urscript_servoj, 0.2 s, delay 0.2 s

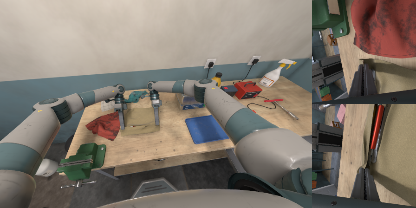R joints 74 13 -101 62 117 -100 -41, 516 -73 941, -72 0 -70, 70 0 -72, 2. L joints 70 23 -94 67 -70 105 -44, 516 164 939, -72 -1 -70, 70 1 -72, 3. Torso joints 854. Base. Head -8 48. Camera 136 -10 1577, 66 -9 -75, -14 -99 0
servoj([1.2861, 0.2210, -1.7606, 1.0777, 2.0456, -1.7429, -0.7242]) # right
rq_move(250) # right
servoj([1.2277, 0.3985, -1.6365, 1.1682, -1.2198, 1.8261, -0.7606]) # left
rq_move(250) # left
set_torso([0.854])
set_base([0.000, 0.000, 0.0000])
set_head([-0.1401, 0.8391])

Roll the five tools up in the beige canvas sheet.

servoj([1.2473, 0.1075, -1.7723, 0.7833, 2.0728, -1.8835, -0.8749]) # right
rq_move(255) # right
servoj([1.2361, 0.2917, -1.7231, 0.9138, -1.1381, 1.9068, -0.9098]) # left
rq_move(248) # left
